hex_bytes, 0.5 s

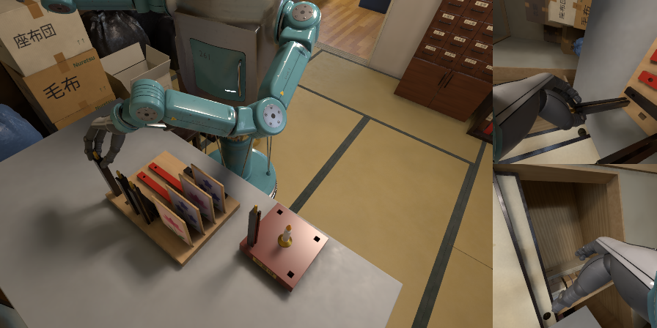R -507 210 622, -14 45 -88, -93 -36 -4, 96, tips 15 -12 123, 21 106 124, 4 106 125. L -339 524 444, -39 79 -48, 78 0 -63, 22, tips 16 -30 123, 24 -67 125, 6 -66 124. Base. Camera 690, 2 77 64, 100 -3 0

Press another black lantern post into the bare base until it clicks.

8008008008008008000008008008008008008008008008008317FD840800800800FE47FE7BD8047FF8538087FC852804800800800
